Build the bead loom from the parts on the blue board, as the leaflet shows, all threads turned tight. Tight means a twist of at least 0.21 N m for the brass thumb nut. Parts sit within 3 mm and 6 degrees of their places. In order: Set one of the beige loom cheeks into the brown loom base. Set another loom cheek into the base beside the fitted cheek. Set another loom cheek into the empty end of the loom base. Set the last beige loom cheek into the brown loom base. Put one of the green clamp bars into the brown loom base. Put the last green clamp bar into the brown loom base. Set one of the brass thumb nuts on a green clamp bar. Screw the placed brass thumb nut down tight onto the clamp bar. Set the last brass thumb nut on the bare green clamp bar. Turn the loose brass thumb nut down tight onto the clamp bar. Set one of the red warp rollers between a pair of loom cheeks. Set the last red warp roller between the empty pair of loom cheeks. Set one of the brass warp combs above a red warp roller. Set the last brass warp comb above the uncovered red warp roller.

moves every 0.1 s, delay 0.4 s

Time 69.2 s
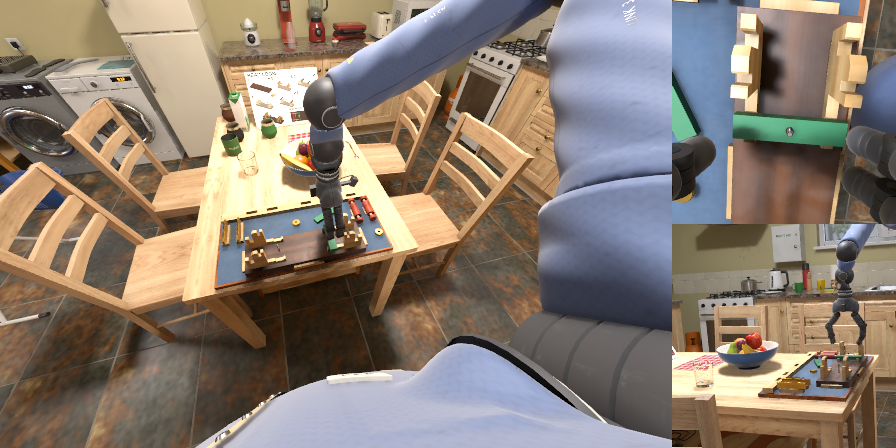C549 R494631370500600501528501404086t500442677i515550678m485550678e589496372

R494512545501483500500t500512500i500495500m500495500e484509509
R496530527501489500500t500512500i500495500m500495500e486519512
R499544509t500512500m500496500e491531515
R500545499t500501500m500497500e501544517
R500535498t500503499i500494499m500494499e505541514
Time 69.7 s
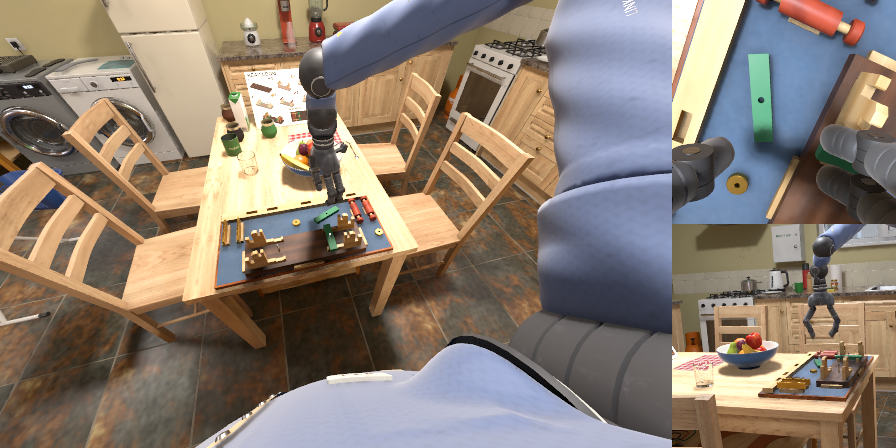C549 R491627397500600499558499419054t500456677i515532678m485533678e586493371

R500519498t500501500i500500501m500499500e502525508
R499505498t500506499i500499500m500498500
Rt500502500i500502500m500502500
Rt500501500i500499500m500499500
R500500499t500500501i500501500m500502500
